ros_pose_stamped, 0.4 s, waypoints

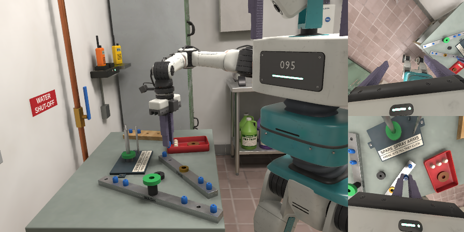R 345 -346 88, -1 -1 -100, -89 -45 1, 16. L 382 206 455, 0 -1 -100, 29 -96 0, 128. Base. Camera 787 524 459, -46 -85 -27, -87 49 -6
right_pose: {position: {x: 0.3453, y: -0.3458, z: 0.0875}, orientation: {x: 0.851, y: -0.525, z: -0.001, w: 0.004}}
right_gripper: {position: 0.0159}
left_pose: {position: {x: 0.3815, y: 0.2062, z: 0.4553}, orientation: {x: 0.989, y: 0.148, z: -0.001, w: 0.002}}
left_gripper: {position: 0.1280}
base: {forward: 0.0000, left: 0.0000, turn_left: 0.000}

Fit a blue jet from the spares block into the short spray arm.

right_pose: {position: {x: 0.3475, y: -0.3368, z: 0.0764}, orientation: {x: 0.855, y: -0.518, z: 0.001, w: 0.000}}
right_gripper: {position: 0.0000}
left_pose: {position: {x: 0.3814, y: 0.2056, z: 0.4555}, orientation: {x: 0.989, y: 0.148, z: -0.001, w: 0.003}}
